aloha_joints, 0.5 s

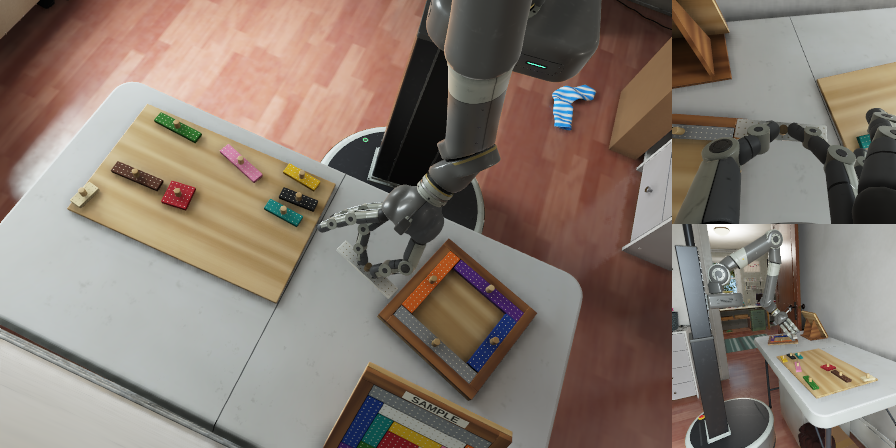R joints 16 54 16 139 51 -66 94, 502 -81 113, 53 -34 -78, -46 -89 7, 10, tips 0 -18 176, 30 111 168, 0 15 178, -30 111 167. Torso joints 868. Camera 880 -147 1015, -43 -2 -90, -26 96 10
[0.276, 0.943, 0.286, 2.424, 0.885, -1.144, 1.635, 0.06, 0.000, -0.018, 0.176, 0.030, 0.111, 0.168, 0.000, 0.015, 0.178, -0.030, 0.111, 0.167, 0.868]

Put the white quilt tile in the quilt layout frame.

[0.026, 0.975, 0.392, 2.263, 1.240, -1.132, 1.534, 0.00, 0.000, -0.016, 0.175, 0.030, 0.111, 0.167, 0.000, 0.012, 0.177, -0.030, 0.111, 0.167, 0.868]
